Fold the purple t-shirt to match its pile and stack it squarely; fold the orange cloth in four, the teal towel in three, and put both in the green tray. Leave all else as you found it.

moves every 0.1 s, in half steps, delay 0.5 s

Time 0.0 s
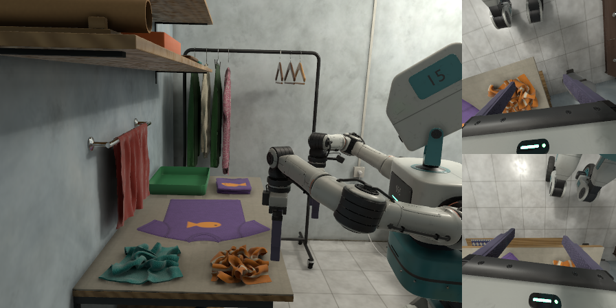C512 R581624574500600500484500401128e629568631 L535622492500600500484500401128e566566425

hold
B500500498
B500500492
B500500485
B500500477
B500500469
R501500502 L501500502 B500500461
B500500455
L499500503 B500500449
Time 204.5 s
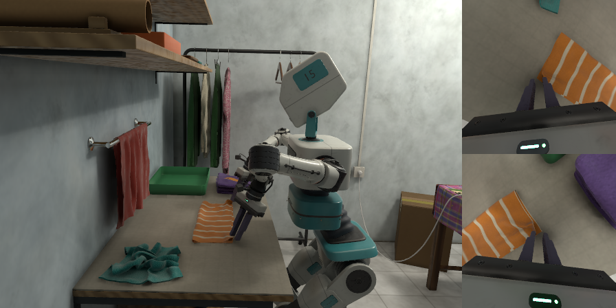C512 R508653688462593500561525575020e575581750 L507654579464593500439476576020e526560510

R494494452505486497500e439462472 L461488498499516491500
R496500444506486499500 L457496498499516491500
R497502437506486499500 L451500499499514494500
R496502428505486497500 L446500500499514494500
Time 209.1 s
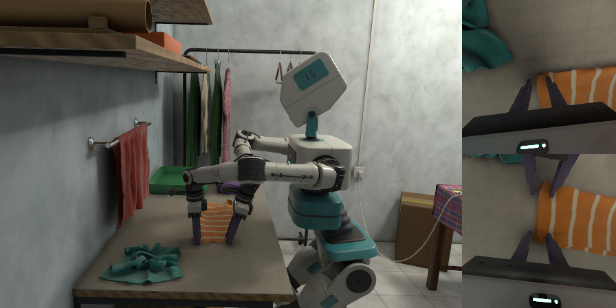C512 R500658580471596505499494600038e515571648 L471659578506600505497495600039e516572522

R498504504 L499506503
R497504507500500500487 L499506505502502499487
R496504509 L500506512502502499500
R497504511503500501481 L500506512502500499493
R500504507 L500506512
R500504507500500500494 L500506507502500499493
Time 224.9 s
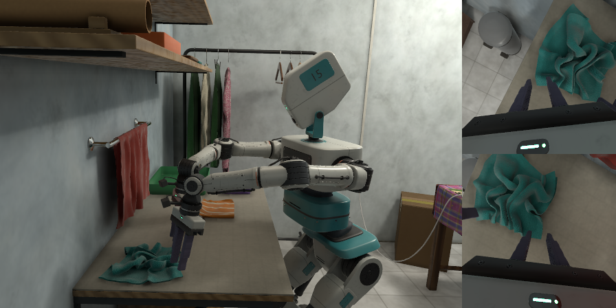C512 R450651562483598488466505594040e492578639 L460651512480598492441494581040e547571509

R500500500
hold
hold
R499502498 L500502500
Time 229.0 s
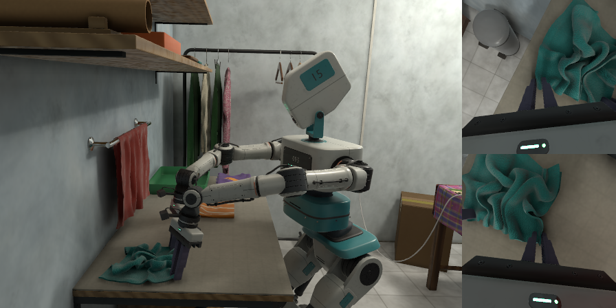C512 R449659560483598486465507593013e493584637 L459659512479598493442493581013e546577510

hold
R499512505502500499500
L502510496499500498490
R497512507
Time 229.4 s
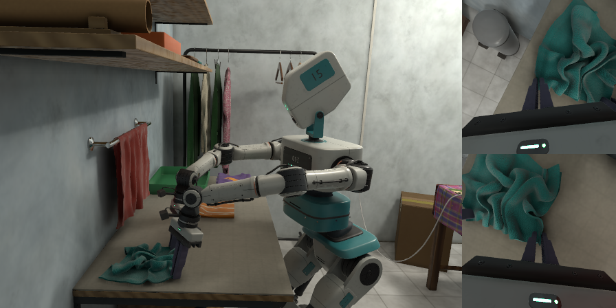C512 R449659560482597486465507593013e493583637 L459659512479597493442493581006e546577510

hold
hold
hold
R497514507
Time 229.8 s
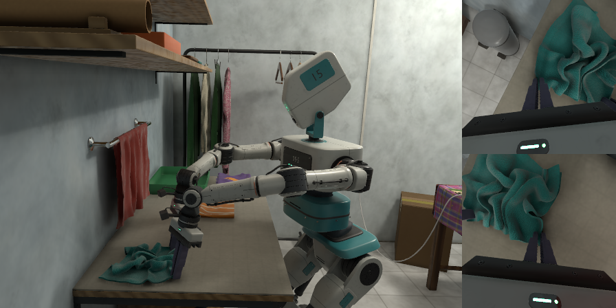C512 R449659560482597486465508593008e493584637 L459659512479597493442493581004e546577510

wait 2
R498508508503502501500 L502504496497502499500
R496500509504506502500 L503496498497504499500
R496490509504508502500 L502486499497506499500
R496480509503510505500 L501476502497508502500
R496470512501512506500 L498466504496512505500
R496460509500512507500 L499462505496514505500
R497456511500514507500 L499456505497514507500
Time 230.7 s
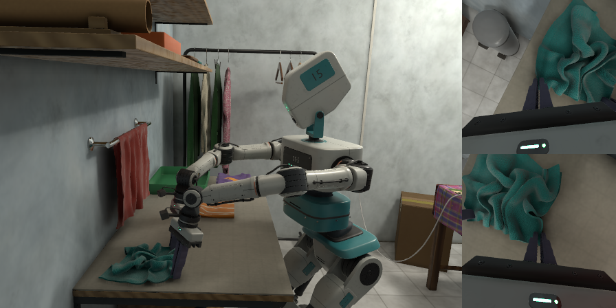C512 R449658561482597486466507594008e492583638 L459658512478597493443494582004e546576509

R498454513500516507500 L500454504497516507500
R498452513501518509500 L500452504496516505500
R498454513501518506500 L500454504496516505500
R498454515501516506500 L499454503496516505500
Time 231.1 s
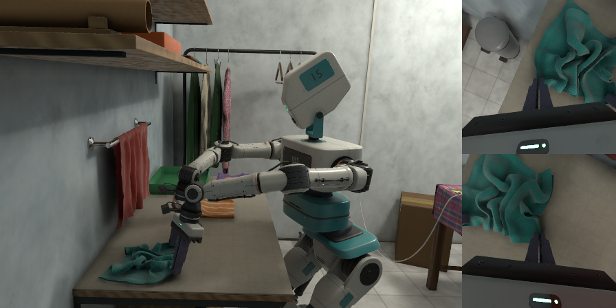C512 R448653563478597489473505596004e492579640 L459653512476597492449495586004e548572507

R498452515500514507500 L499454503496516505500
R499454517 L500454504498510504500
R499454517500502504500 L500452504499504503500
R499454517 L499454503499502503500
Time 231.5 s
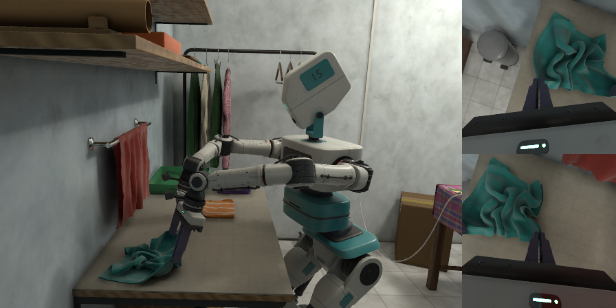C512 R448644565471595491483504599004e492574641 L459644513471595492458495590004e551568505

R500452516 L499454503
R498452520501500502500 L502454503499500503500
R499454522 L502452503
R499454522499498503500 L502454503499502503500
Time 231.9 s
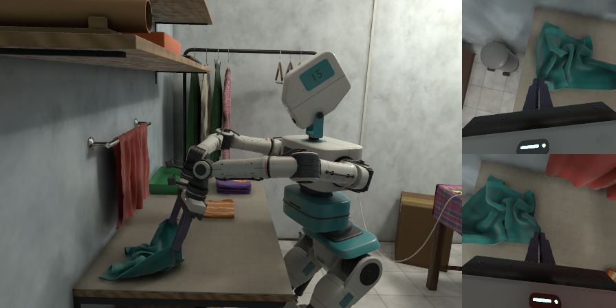C512 R447633569466594494493503600004e492566645 L459632514467594492467496594004e554562503

R499454522499498503500 L502454503
R499452522 L504454502499502503500
R499452522501500502500 L504452502
R500454523499500503500 L504454502499500503500
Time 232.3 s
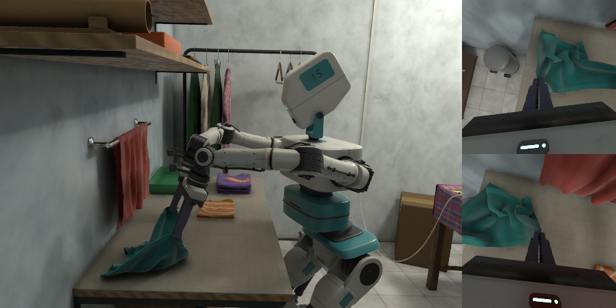C512 R447622573464593495493503600004e492561649 L459622515465593492468496595004e556558503

R499454526499500503500 L504454502
R498452527499500503500 L504454502498502501500e508474509
R499452526 L504454502498502504500
R500454528501500502500 L504454502
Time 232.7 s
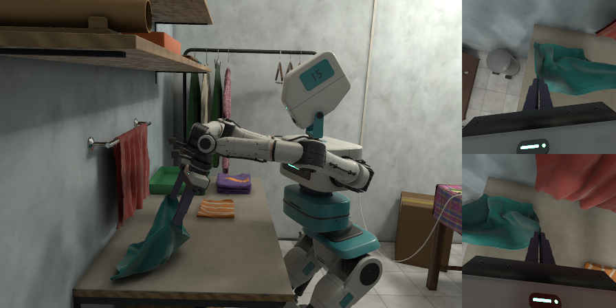C512 R447613577463593494491503600004e493558653 L459613515463593492469496595004e557555503

R499454529502498503500 L505454501
R500454531 L505454501499502503500
R500454531499500503500 L505454501
R500456528499500503500 L505456501
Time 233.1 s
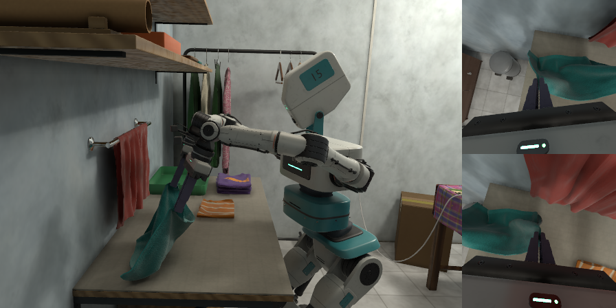C512 R447603582461592493491504600004e494553658 L460603516462592492469496595004e558550505

R499460526 L504460502498502501500
R500468523501500502500 L504466502
R501472521 L504474500499500503500
R500478516501500502500 L502478499
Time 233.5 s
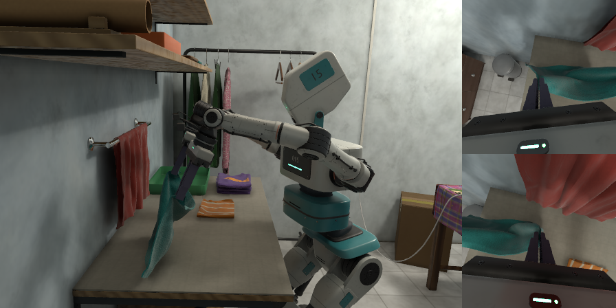C512 R447592589459591493490503599004e496548664 L461592516460591491470496595004e561545506

R499484510 L502484499
R499492505
hold
L500500500
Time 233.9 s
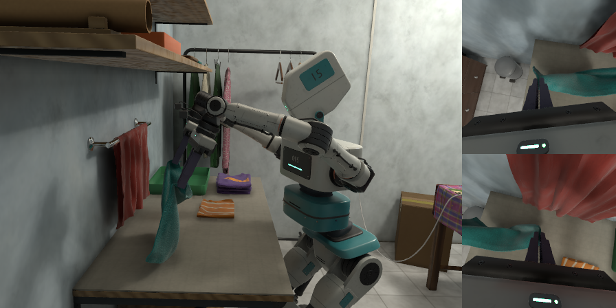C512 R447583595458590493490503599004e497546668 L462584517459591491471497596004e561542508

hold
hold
hold
hold
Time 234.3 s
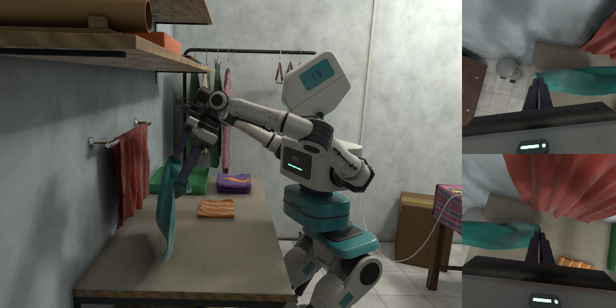C512 R446581597457590493490503599004e498545669 L463581516458590490470496595004e562542508

hold
hold
hold
R500500500498500501500
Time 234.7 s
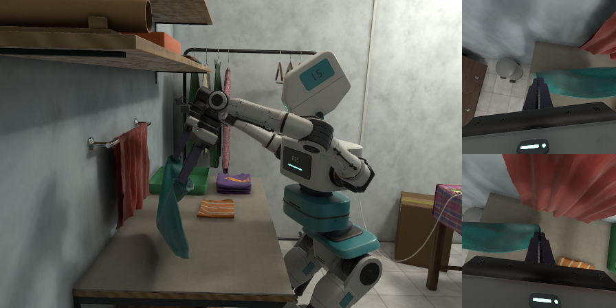C512 R446581597457590493490503599004e498545669 L463581516458590490470496595004e561542508

hold
hold
hold
hold
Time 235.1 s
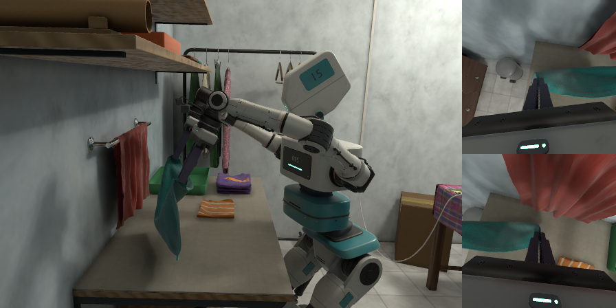C512 R446581597457590493490503599004e498545669 L463581516458590490470496595004e561542508

hold
hold
hold
hold
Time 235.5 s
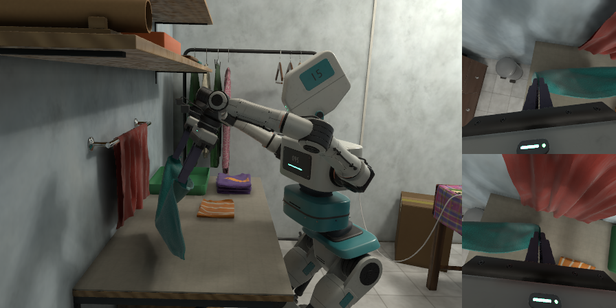C512 R446581597457590493490503599004e498545669 L463581516458590490470496595004e561542508

hold
hold
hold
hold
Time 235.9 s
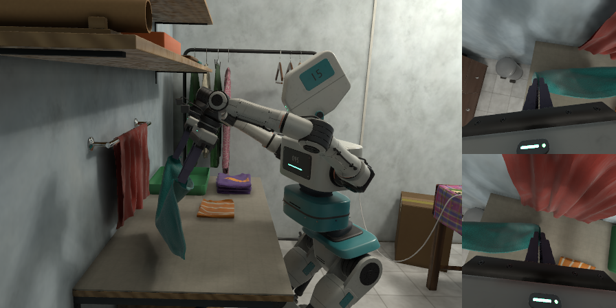C512 R446581597457590493490503599004e498545669 L463581516458590490470496595004e561542508

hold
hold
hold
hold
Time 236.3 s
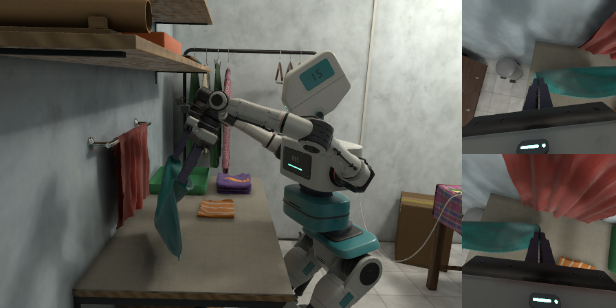C512 R446581597457590493490503599004e498545669 L463581516458590490470496595004e561542508

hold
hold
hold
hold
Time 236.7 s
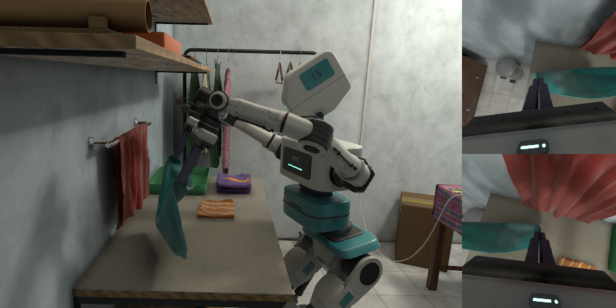C512 R446581597457590493490503599004e498545669 L463581516458590490470496595004e561542508

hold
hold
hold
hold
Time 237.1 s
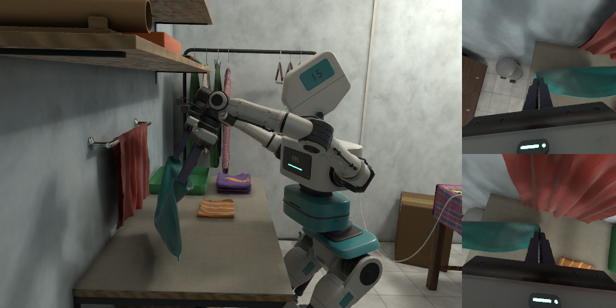C512 R446581597457590493490503599004e498545669 L463581516458590490470496595004e561542508

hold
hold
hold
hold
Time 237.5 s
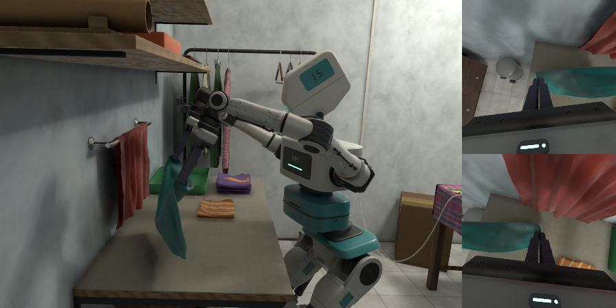C512 R446581597457590493490503599004e498545669 L463581516458590490470496595004e561542508

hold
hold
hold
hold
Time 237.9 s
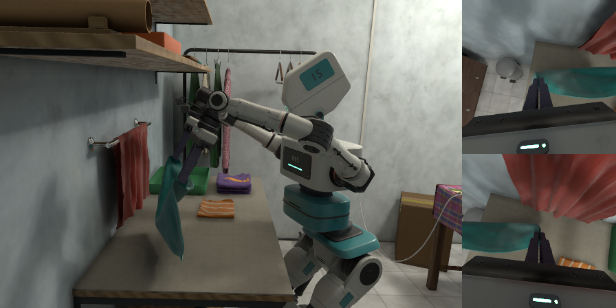C512 R446581597457590493490503599004e498545669 L463581516458590490470496595004e561542508

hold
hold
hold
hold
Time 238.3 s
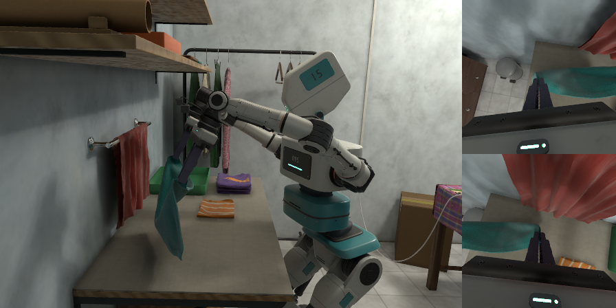C512 R446581597457590493490503599004e498545669 L463581516458590490470496595004e561542508

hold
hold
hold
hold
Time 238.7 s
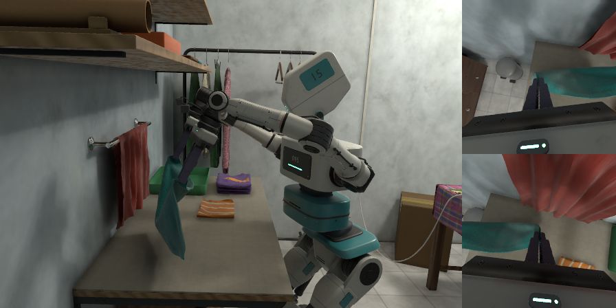C512 R446581597457590493490503599004e498545669 L463581516458590490470496595004e561542508

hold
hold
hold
R497500499500498500500 L499500498
R493500500 L498500497
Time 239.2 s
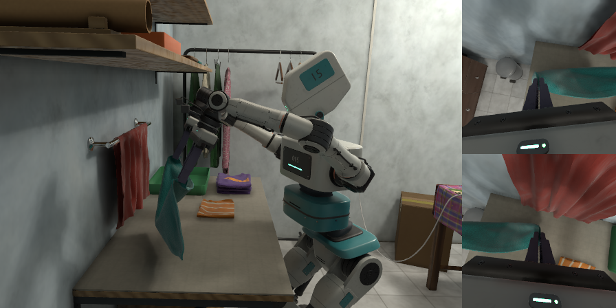C512 R446581597457590493490503599004e498545669 L463581516458590490470496595004e561542508

R489502502 L496502493
R487502501500498500500 L495502491
R485504502500496500500 L494502490
R482504501 L496504489498500501500
R480506502501496502500 L496506489
R480508502501496502500 L494506487
R479510503500496500500 L494508487
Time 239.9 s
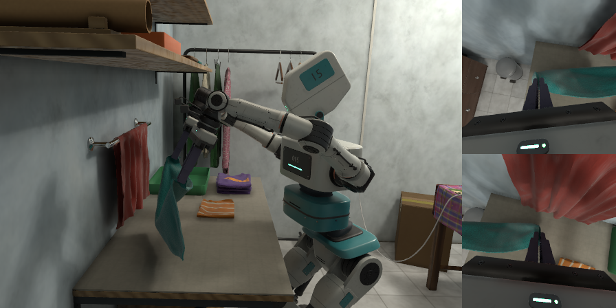C512 R445581597457590492489503599004e498545669 L462581516458590490470496595004e561542508

R479512503500494500500 L496512486498500501500
R481514504501494502500 L497514488
R485516502501494502500 L498516489
R489518502500494500500 L499518491500498500500
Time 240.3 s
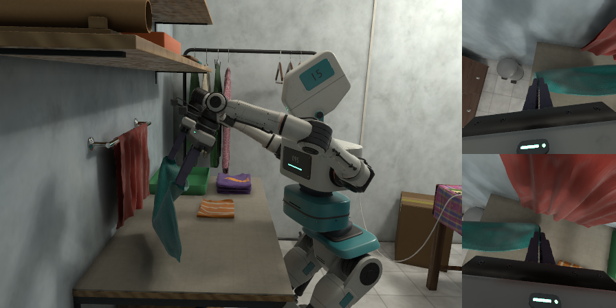C512 R441582597457590491485503599004e497547669 L461582513458590490470497595004e560543508

R492518502500494500500 L500520493
R498520504498496501500 L501520497
R500522504e499504514 L502522499
R502528503500498500500 L503526501
